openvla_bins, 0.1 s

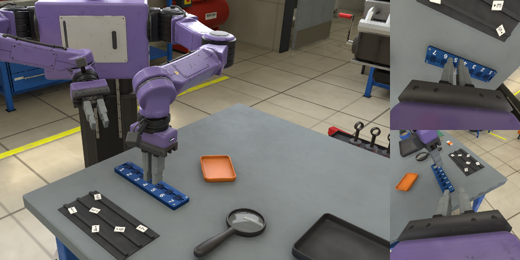R -246 -20 1041, 36 80 -47, -90 18 -39, 22. L -95 104 918, -6 90 43, -84 -27 46, 13. Camera 564, 3 -89 -45

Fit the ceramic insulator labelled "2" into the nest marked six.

128 128 128 128 128 128 59 131 132 128 127 135 132 29
